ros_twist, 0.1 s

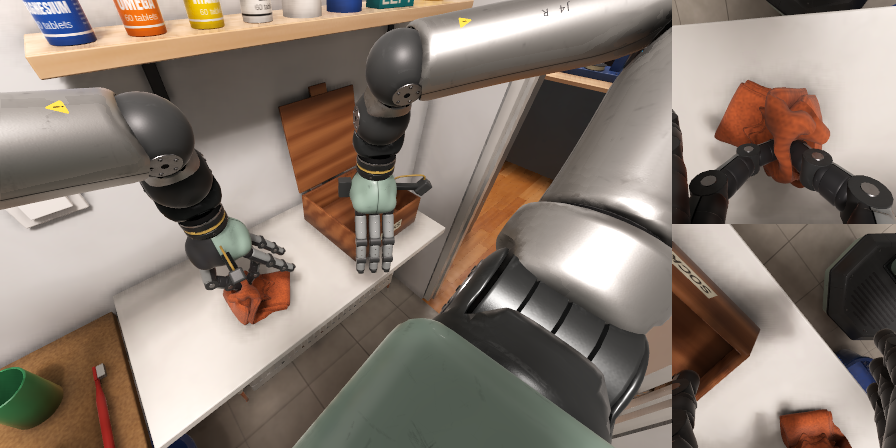R 328 -375 978, 1 0 -100, -75 66 0, 126, tips 0 -76 145, 23 75 146, 0 74 147, -23 74 147. L 433 -153 948, -3 -10 -99, 24 96 -10, 1, tips 0 11 145, 23 -85 142, 0 -8 147, -23 -86 142. Base. Camera 110 -63 1366, 50 -52 -69, -72 -70 0

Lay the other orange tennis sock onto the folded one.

right_twist: {linear: {x: 0.000, y: 0.000, z: 0.000}, angular: {x: 0.00, y: 0.00, z: 0.00}}
right_gripper: {position: 0.126}
right_thumb: {thumb_x: 0.000, thumb_y: 0.000, thumb_z: 0.000}
right_index: {index_x: 0.000, index_y: 0.000, index_z: 0.000}
right_middle: {middle_x: 0.000, middle_y: 0.000, middle_z: 0.000}
right_ring: {ring_x: 0.000, ring_y: 0.000, ring_z: 0.000}
left_twist: {linear: {x: -0.005, y: -0.110, z: -0.091}, angular: {x: -0.11, y: 0.02, z: -0.31}}
left_gripper: {position: 0.000}
left_thumb: {thumb_x: 0.000, thumb_y: 0.000, thumb_z: 0.000}
left_index: {index_x: 0.000, index_y: 0.000, index_z: 0.000}
left_middle: {middle_x: 0.000, middle_y: 0.000, middle_z: 0.000}
left_ring: {ring_x: 0.000, ring_y: 0.000, ring_z: 0.000}
cmd_vel: {linear: {x: 0.000, y: 0.000}, angular: {z: 0.00}}
